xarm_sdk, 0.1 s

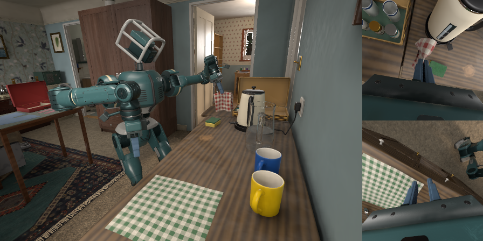R 522 -317 108, 1 0 -100, -93 37 -1, 25. L 333 400 193, 36 16 -92, 42 -91 0, 2. Base. Camera 1073 -568 413, -73 61 -32, 65 76 -4
right.set_servo_cartesian([522.2, -316.7, 108.1, -179.2, 0.2, -111.7])
right.set_gripper_position(195)
left.set_servo_cartesian([333.0, 399.9, 193.4, 179.8, -23.2, 24.9])
left.set_gripper_position(19)
base.move(0.0, 0.0, 0.0)

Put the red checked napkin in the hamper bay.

right.set_servo_cartesian([522.4, -316.8, 107.9, -179.2, 0.2, -111.7])
left.set_servo_cartesian([329.5, 455.3, 203.3, 182.1, -24.6, 23.9])
left.set_gripper_position(1)
base.move(0.1, 0.2, 0.0)
